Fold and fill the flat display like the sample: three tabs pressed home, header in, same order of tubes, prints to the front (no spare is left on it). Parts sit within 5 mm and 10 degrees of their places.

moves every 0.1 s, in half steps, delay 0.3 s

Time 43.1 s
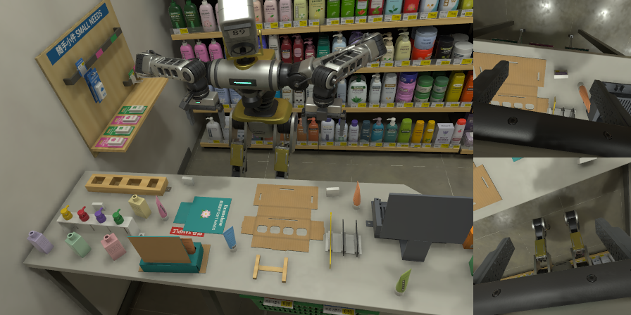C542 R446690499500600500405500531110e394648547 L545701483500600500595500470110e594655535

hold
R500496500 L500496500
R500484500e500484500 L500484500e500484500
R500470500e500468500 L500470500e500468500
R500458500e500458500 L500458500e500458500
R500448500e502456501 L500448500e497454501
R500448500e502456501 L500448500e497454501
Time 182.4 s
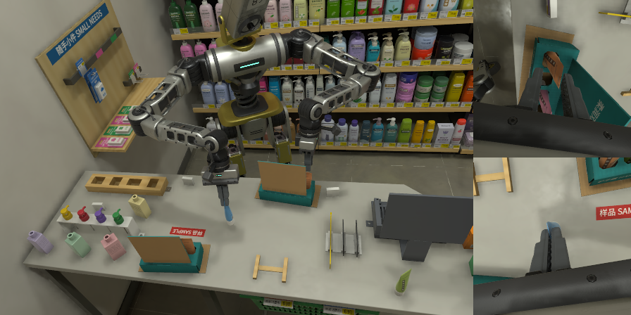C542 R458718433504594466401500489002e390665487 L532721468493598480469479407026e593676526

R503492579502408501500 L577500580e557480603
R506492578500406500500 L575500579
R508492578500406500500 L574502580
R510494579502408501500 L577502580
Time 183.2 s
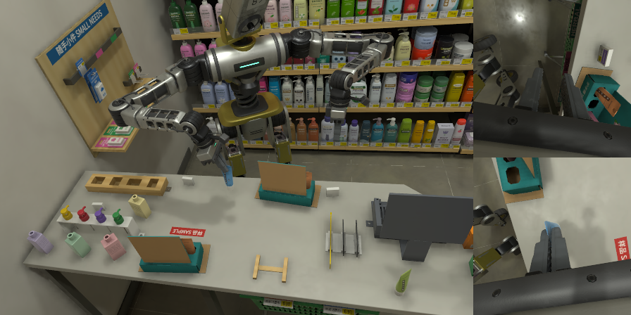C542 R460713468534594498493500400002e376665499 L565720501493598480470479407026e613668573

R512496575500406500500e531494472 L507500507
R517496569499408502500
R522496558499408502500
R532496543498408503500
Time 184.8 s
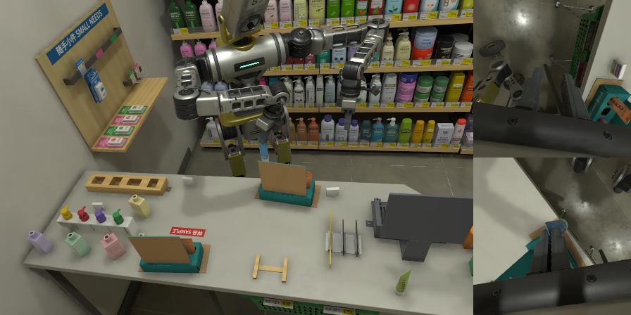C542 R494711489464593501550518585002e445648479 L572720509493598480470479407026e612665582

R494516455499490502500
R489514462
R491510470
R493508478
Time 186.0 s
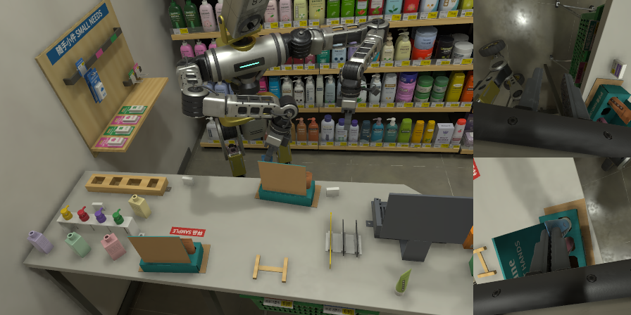C542 R495716473462592492530521593002e445650479 L572720509493598480470479407026e613665582

hold
hold
hold
hold
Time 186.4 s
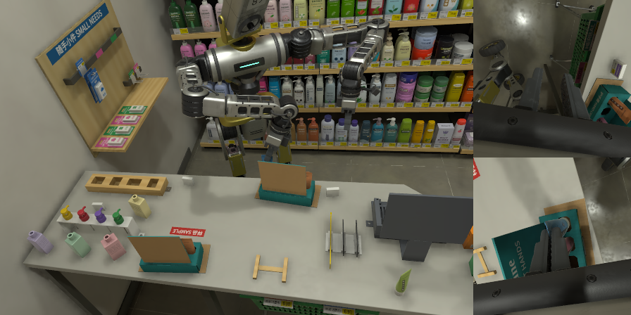C542 R495716473462592492530521593002e445650479 L572720509493598480470479407026e613665582

hold
hold
hold
hold
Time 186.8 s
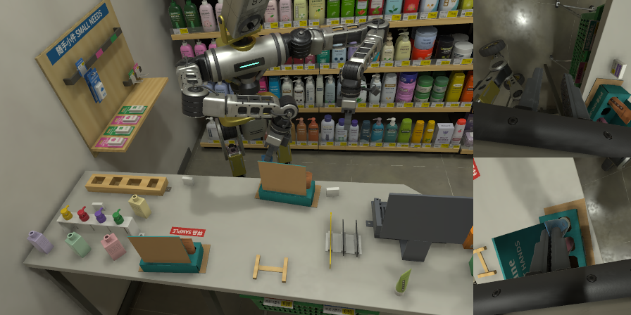C542 R495716473462592492530521593002e445650479 L572720509493598480470479407026e613665582

hold
hold
R499502497
R501504496
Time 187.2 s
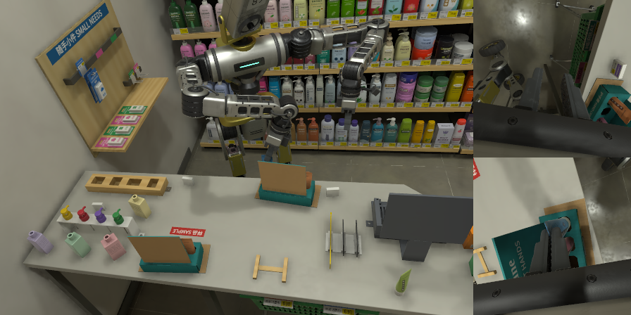C542 R495716473462592492530521593002e445650479 L572720509493598480470479407026e613665582

R502506497
R502508497
R502516497
R501526498
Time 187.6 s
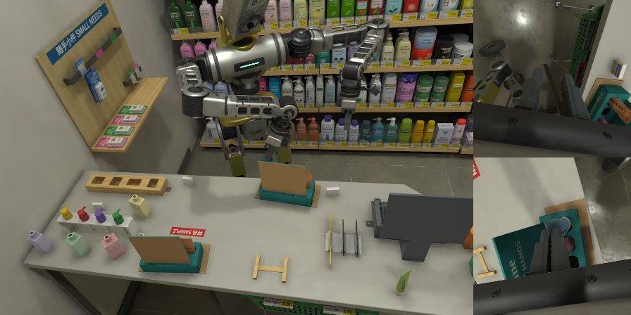C542 R495717472462592492530521593002e446651478 L572720509493598480470479407026e613665582

R500536500
R499540502e506516499
R499538502e507512500
R500532500
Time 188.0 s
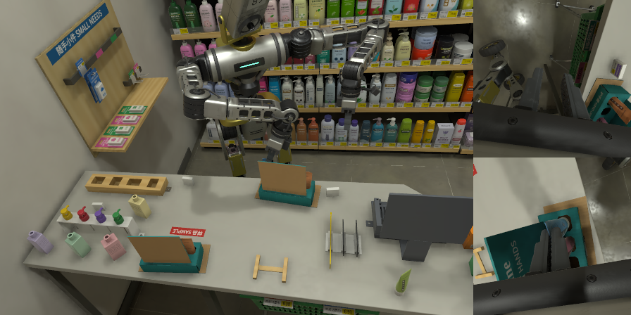C542 R495721472462592492530521593002e446654478 L572720509493598480470479407026e613665582

R500522500
R500514500
R497508501
hold
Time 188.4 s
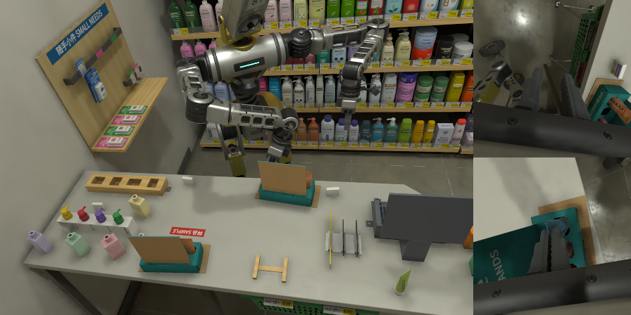C542 R495729472462592492530521593002e447657478 L572720509493598480470479407026e613665582

R497500501
hold
hold
hold
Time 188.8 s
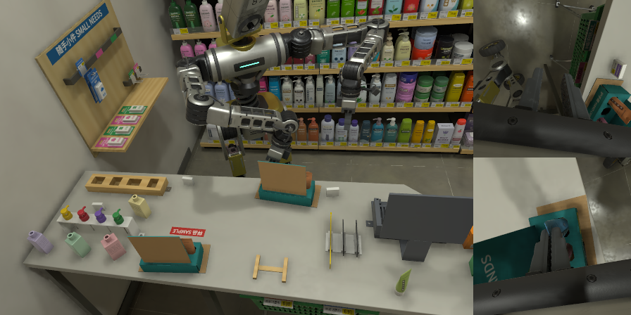C542 R494730472462592492530521593002e447657478 L572720509493598480470479407026e613665582

hold
hold
hold
R500500500500500500511
hold
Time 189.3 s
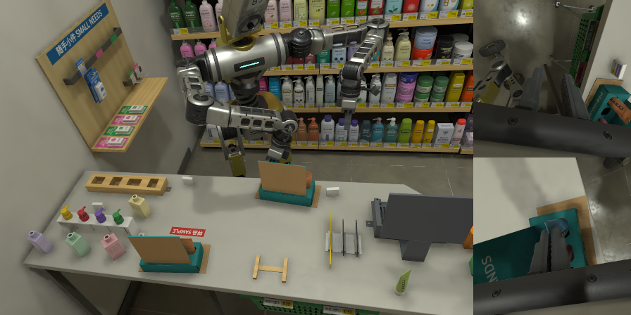C542 R494730472462592492530521593002e447657478 L572720509493598480470479407026e613665582

hold
hold
R500500500500500500513
hold
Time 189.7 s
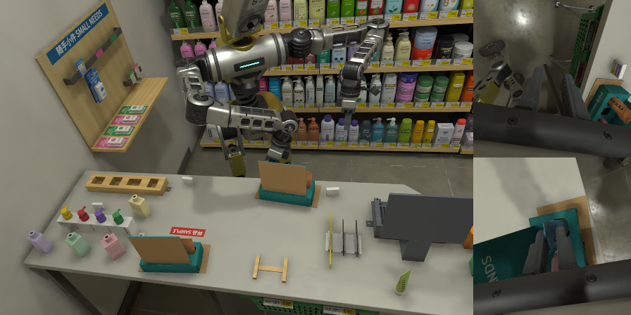C542 R494730472462592492530521593013e447657478 L572720509493598480470479407026e613665582

hold
R503488502
R505474503
R504462505497508498500
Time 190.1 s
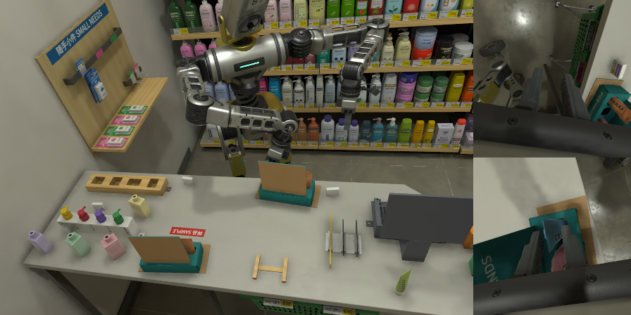C542 R494730472462592492530521593026e447657478 L572720509493598480470479407026e613665582

R496454507493520496500
R478456514488536489500
R462462521484552484507
R450468524481566482500e427468497
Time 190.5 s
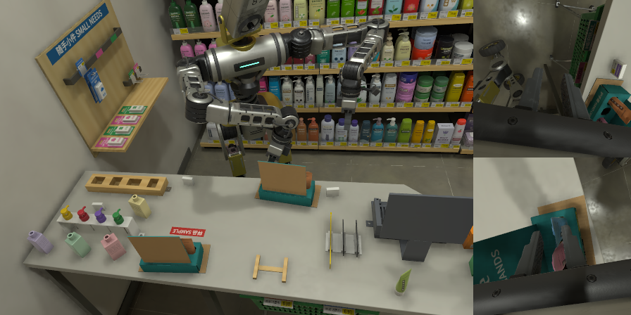C542 R495724473462592492535522591026e446653478 L572720509493598480470479407026e613665582

R443472524480576479500e417468502
R439474527482580481500e412476506
R441474528484582480500e410480512
R441474528486582481500
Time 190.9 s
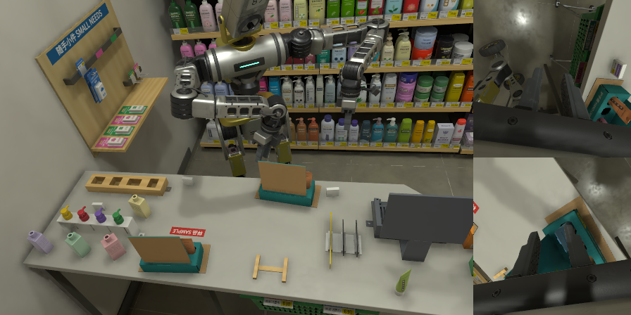C542 R486716478471595494571526566033e430647478 L572720509493598480470479407026e612665582

R442474526488580482500
R451478523493568486500
R463484516495550489500
R481492507498528496500
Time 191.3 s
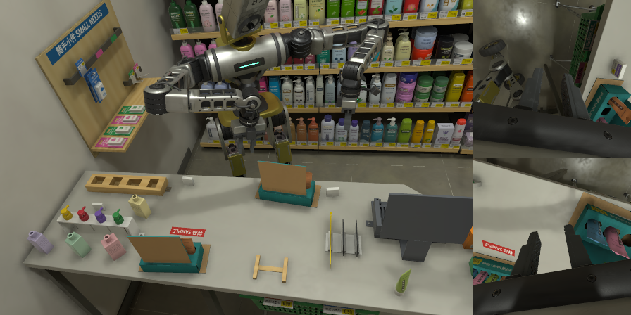C542 R473710484483598496598518510033e410643481 L572720509493598480470479407026e612665582

hold
hold
R500500500500500500500
hold
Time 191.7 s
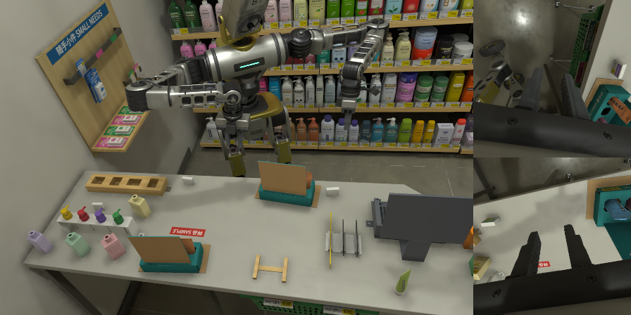C542 R467707487488599498597511478033e402643484 L572720509493598480470479407026e612665583

hold
hold
B500500501
B500500506
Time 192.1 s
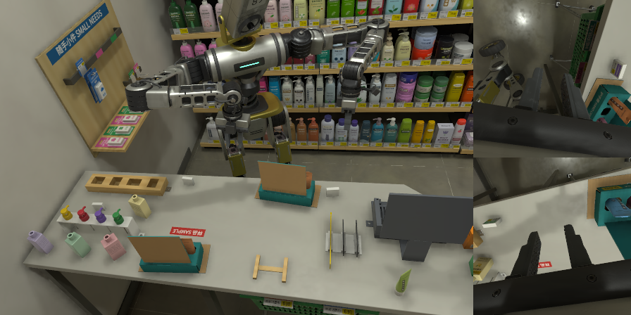C542 R467707486488599498597511478033e402643484 L572720509493598480470479407026e613665582

B500500515
B500500525
R502500501 L502500501 B500500535
L502500501500498500500 B500500543
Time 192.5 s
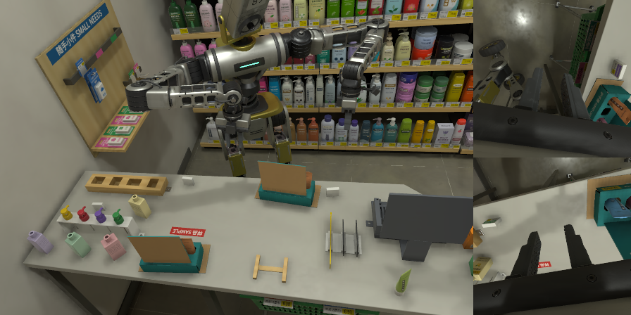C542 R468707486488599497597511479033e404643483 L573720510494598480471479407026e612665585

B500500551
B500500558
R502500501500498500500 B500500564
L501500503 B500500569
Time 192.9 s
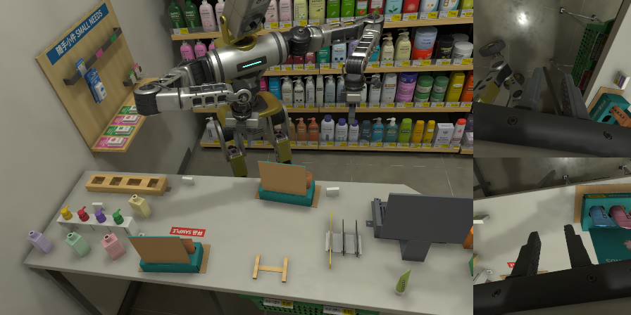C542 R478707485489599496599511490033e416643474 L580720521496598479482479404026e610665602

B500500574
B500500578
B500500580
B500500580
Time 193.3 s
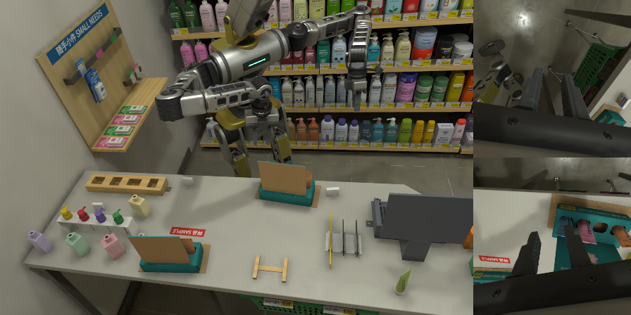C542 R496707487490599494599511511033e439643462 L589720542500598479502479402026e602665628

B500500580
B500500579
B500500577
B500500573
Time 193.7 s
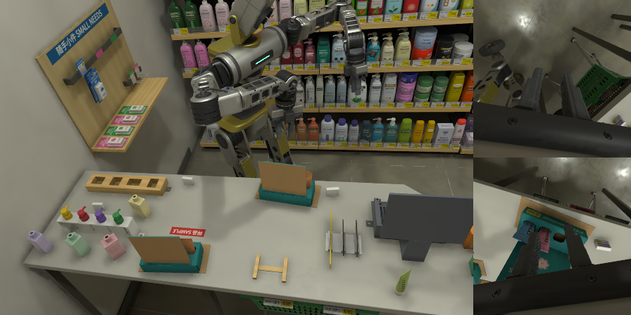C542 R517707493491599492593511535033e468643456 L594720569505598480525479406026e585665656

B500500569
B500500563
B500500556
B500500549
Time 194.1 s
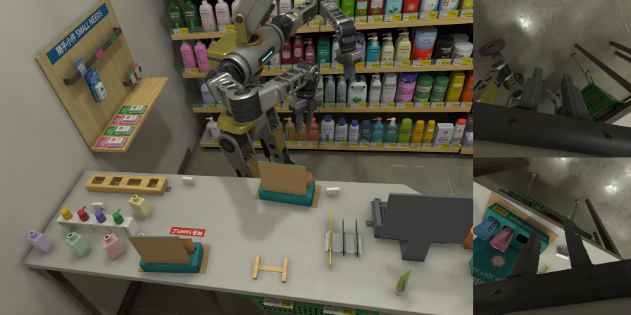C542 R535707503493599490583511555033e495643456 L592720595510598481546479414026e565665677

L501500498 B500500541
B500500532
B500500523
R499500497 B500500514
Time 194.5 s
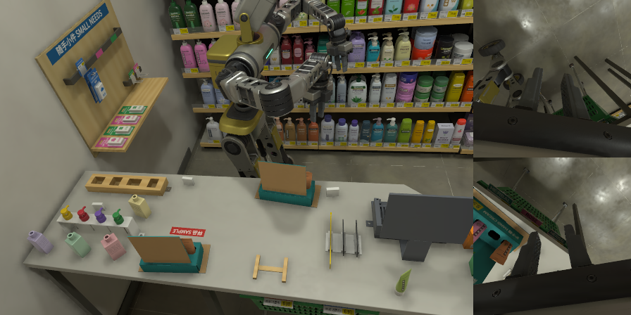C542 R546707513495599489573511568033e513643459 L587720613513598483560479423026e548665688

R499500497500502500500 L499500497 B501500504
B508500497
B519500491
B531500486
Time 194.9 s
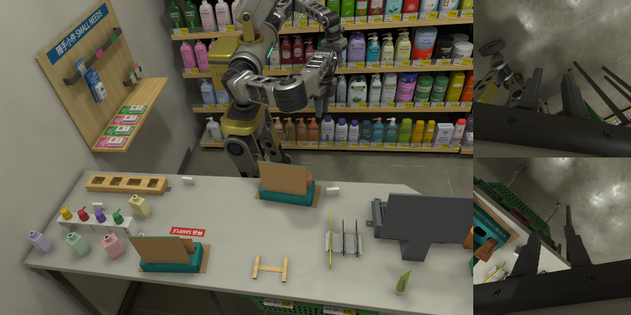C542 R550707517496599488568511572033e518643460 L585720619514598484564479426026e543665691

B542499481
B551499477
R501502498 B558499474
R501502498 L504502498500502500500 B563498472
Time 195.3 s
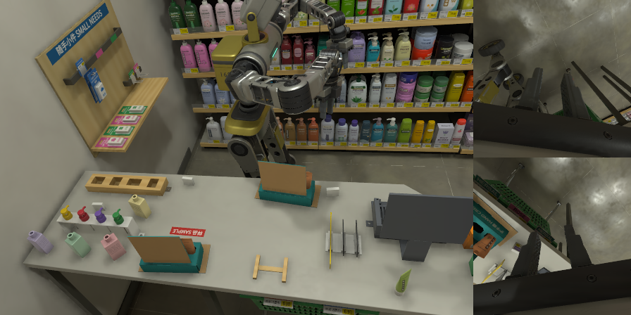C542 R557707512496599489571511569033e525643455 L595720613513598484562479424026e559665685

B565498471
B565498471
B562498472
B558499474
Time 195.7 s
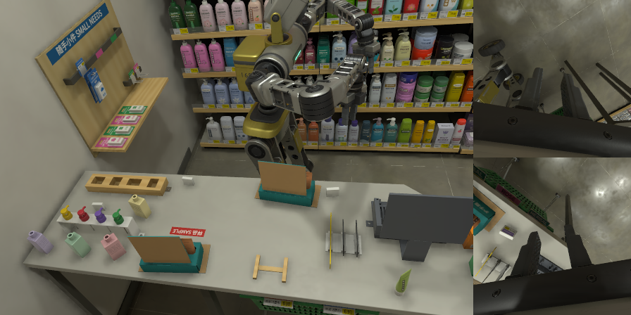C542 R576707497495599489577511563033e540643442 L622720594512598483555479419026e594665668

L497498501 B552499476
B544499480
B534499485
B523500490
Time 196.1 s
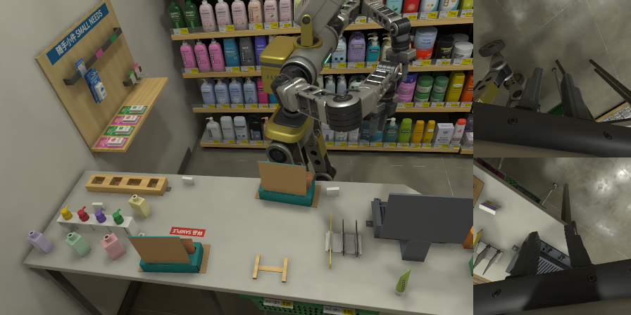C542 R594707480494599490582511557033e553643429 L649721573510598482548479415026e625665650

B511500495
hold
hold
L499500502
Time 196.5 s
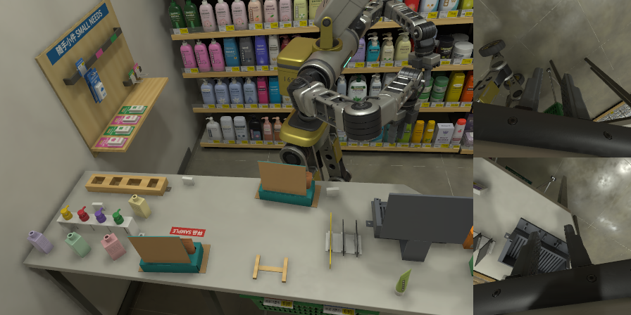C542 R603708470493599490584511553033e559643423 L661720561509598481544479413026e638665641

hold
hold
hold
R498480484497506493500
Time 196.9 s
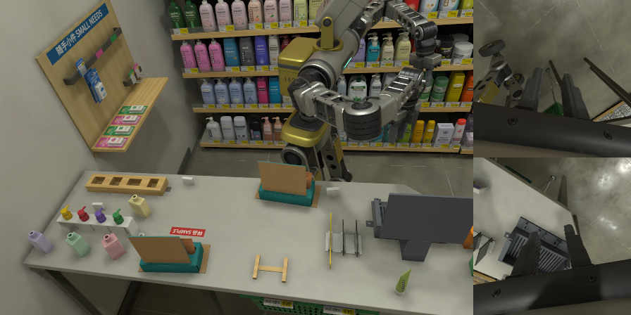C542 R602707471493599490584511553033e558643423 L661720562510598481544479413026e637665642

R497456469494512487500
R493428450491520477500
R492410437490526472500
R492402430491528470500
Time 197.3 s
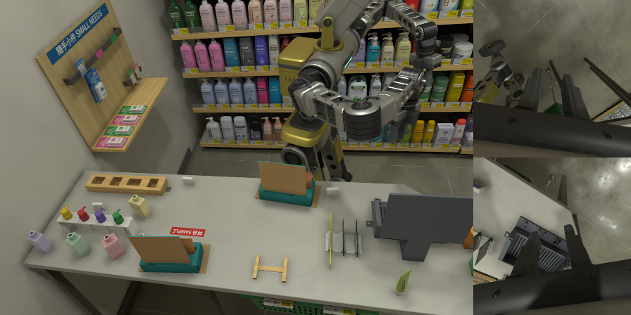C542 R602704468496599489586509551033e554641422 L661721562509598481544479413026e637665642

R492402430492528468500e412486494
R492402430493526467500e420490502
R491402431495526468500
R489412426498526470500
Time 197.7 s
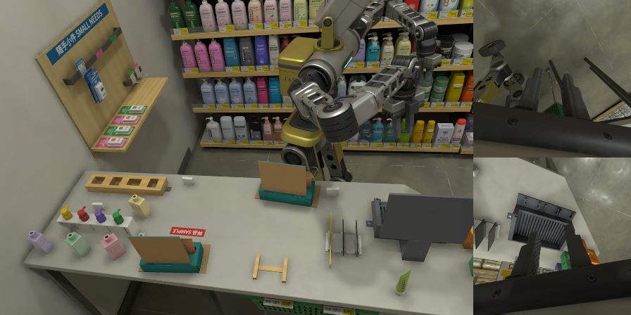C542 R601685455514597481594493533033e535638420 L661720562510598481544479413026e637665642

R487426419502526475500
R482448408509526482500
R479470402516526491500
R476488392521526497500
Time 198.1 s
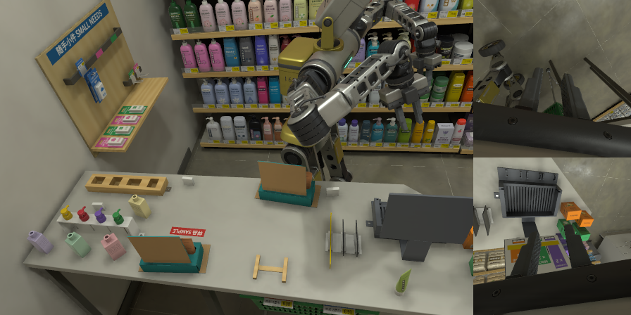C542 R598665439532591474594471515033e520640420 L661720562509598481544479413026e637665642

R473498389525526502500
R472502387525526502500e490508501
R472504390524528504500e500498500
R472502390523528506500
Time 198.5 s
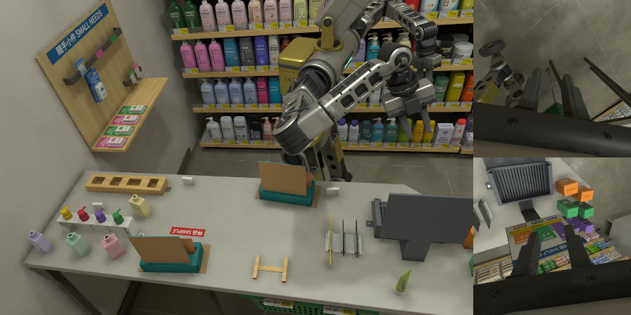C542 R593659417533592481593465492033e514646419 L661720562510598481544479413026e637665642

R473502389524526507500
R476502395522526507500
R478502403519524508500
R480506415517522507500
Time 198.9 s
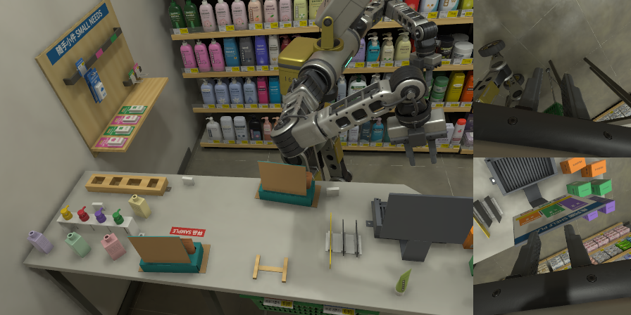C542 R586659393527596493590472467033e516645419 L661720562510598481544479413026e637665642

R485516425516522506500
R487530436514524504500
R492556454512526503500
R497582469512528501500
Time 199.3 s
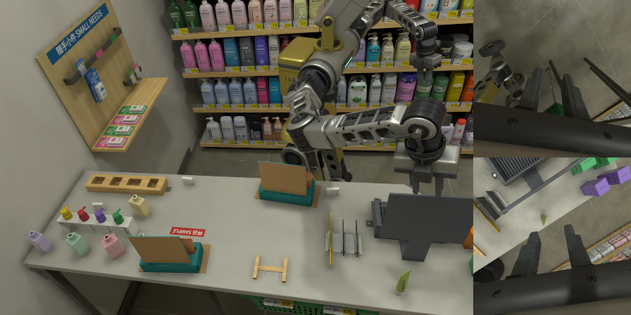C542 R581661373523597504583482448033e529641419 L661720562510598481544479413026e637665642

R498604484511528498500e466544489
R502614497509528497500
R503618502511528498500
R503618502512528496500
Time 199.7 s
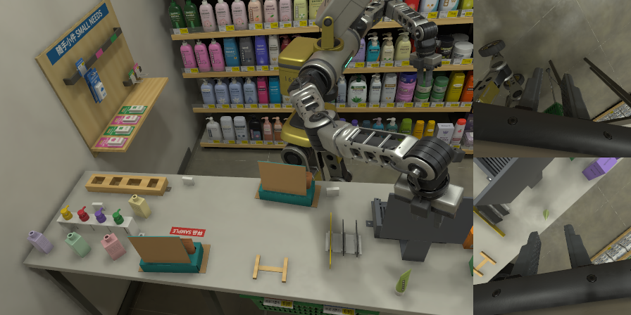C542 R579675364523597509571490431033e531646417 L661721562510598481544479413026e637665642

R504618501512528496500
R502612501512528496500
R502590501509522497500
R502562501507514497500
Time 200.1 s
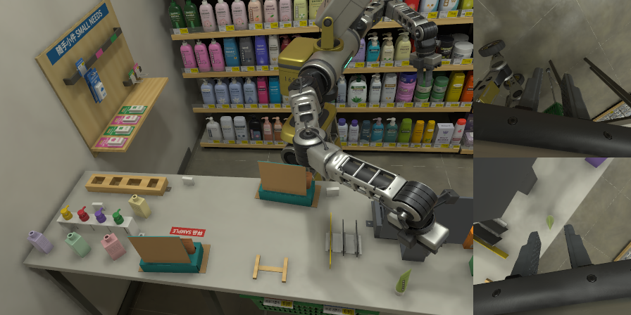C542 R580701364527595512555495416033e524657416 L661720562510598481544479413026e637665642

R500530500503508499500
hold
R500500500500500500500
hold
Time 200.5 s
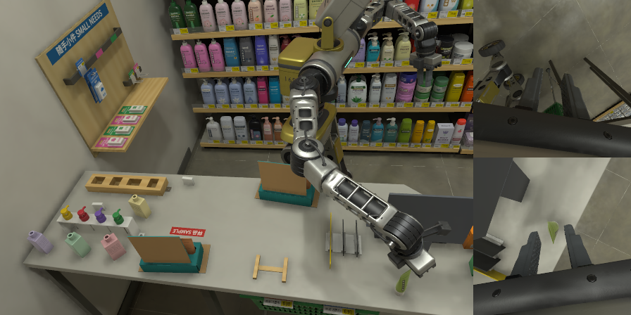C542 R580718364531594514542500409033e523663416 L661720562510598481544479413026e637665642

hold
R498512503500496500497
R496528507500492500496e500502500 Le502500501
R494544506500490500497e503506499
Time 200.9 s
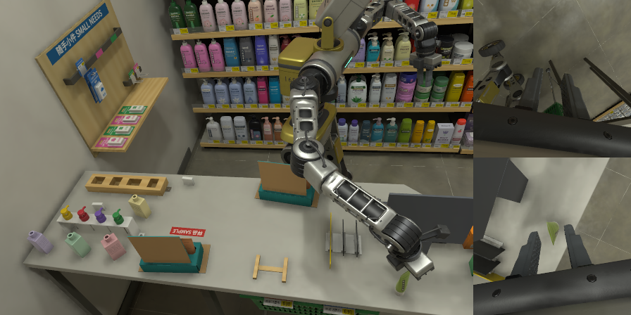C542 R580718364531594514541500409033e523663416 L661720562510598481544479413026e637665642

R495550504500492500500
R498544503500494500497
R499530502
R500514500500500500497
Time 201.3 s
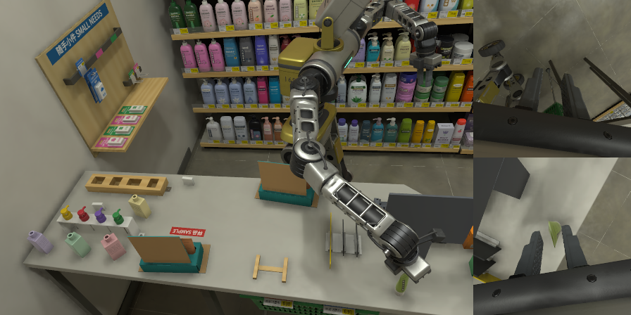C542 R579727365530594516547500412027e523664416 L661720562510598481544479413026e637665642

R500504500
R500500500500500500497
hold
R500500500500500500497
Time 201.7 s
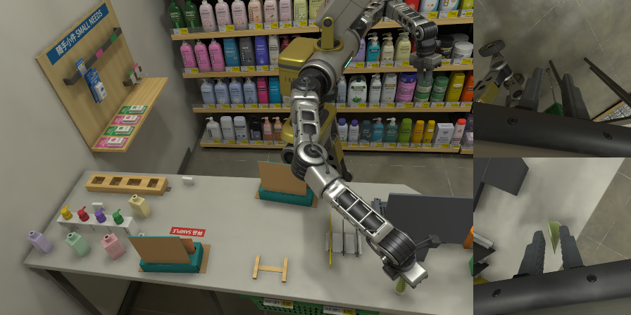C542 R579731365530594516548500412021e524666416 L661720562510598481544479413026e637665642

hold
R500500500500500500497
hold
R500500500500500500497
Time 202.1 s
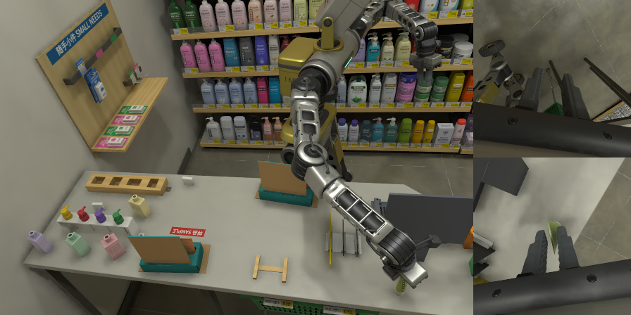C542 R579731365530594516548500412015e524666416 L661720562510598481544479413026e637665642

hold
R500500500500500500497
hold
hold
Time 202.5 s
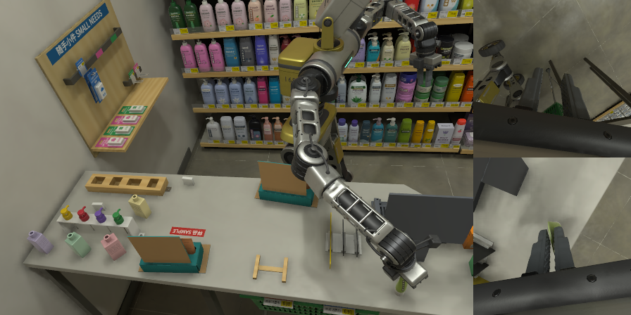C542 R579731365530594516548500412008e524666416 L661720562510598481544479413026e637665642

hold
hold
hold
hold
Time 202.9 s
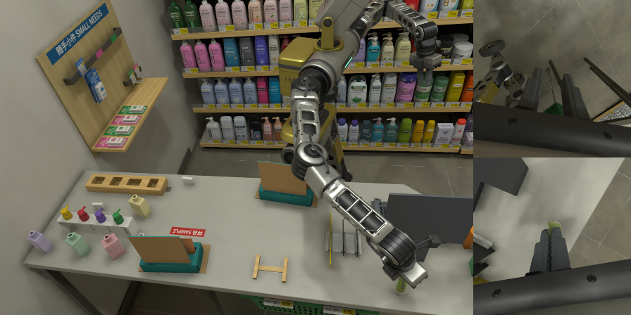C542 R579731365530594516548500412002e524666416 L661720562510598481544479413026e637665642

R498500499
hold
hold
hold
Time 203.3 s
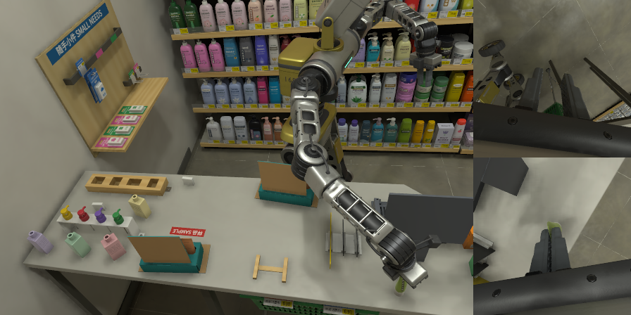C542 R579731365530594516548500412002e524666416 L661720562510598481544479413026e637665642

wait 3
R500494500
R500488500
R497476501
R497462501
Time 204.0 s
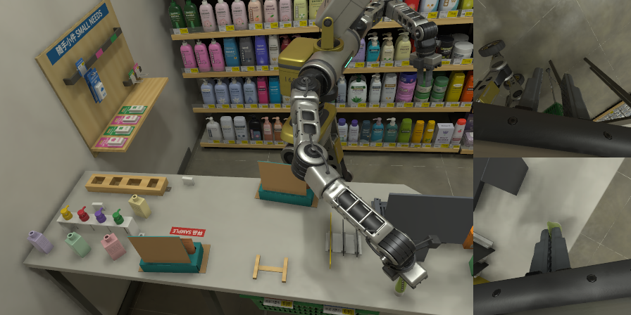C542 R579730365530594516548500412002e524666416 L661720562510598481544479413026e637665642

R494444501
R489432502
R486424503
R486422503
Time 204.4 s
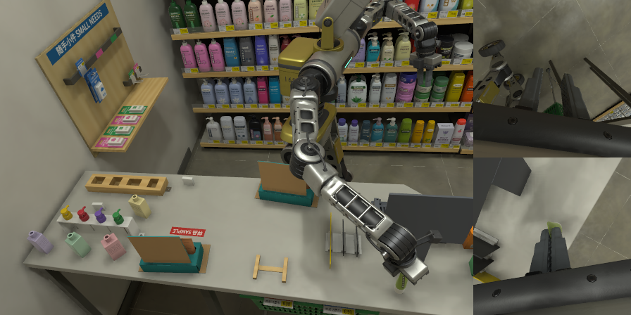C542 R578722365530594516548500412002e522663416 L661720562510598481544479413026e637665642

R486432503
R489446502
R492462502
R494476501
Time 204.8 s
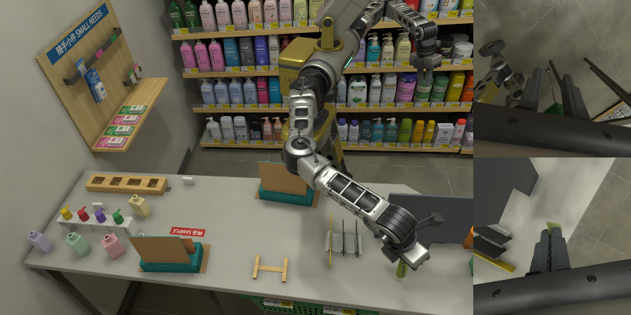C542 R575706366530594516548500412002e518659416 L661720562510598481544479413026e637665642

hold
hold
hold
hold
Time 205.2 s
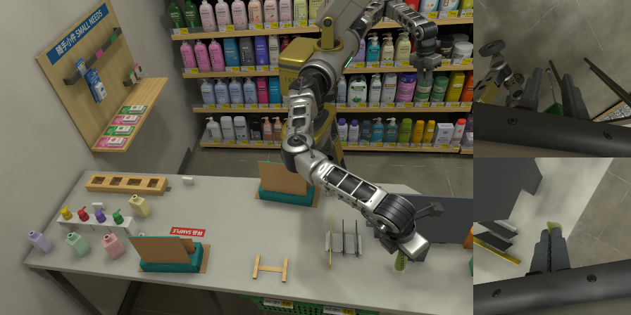C542 R574701366530594516548500412002e518658417 L661720562510598481544479413026e637665642

hold
B499500500
B493500495
B481500486
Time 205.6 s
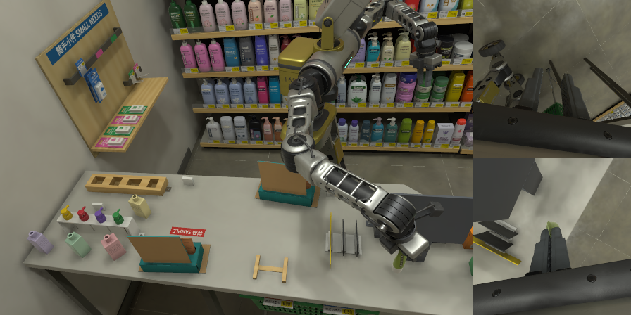C542 R574701366530594517548500412002e518658417 L661720562510598481544479413026e637665642

B467501476
R492496502 B454501467
L497498501 B445502460
B441502457
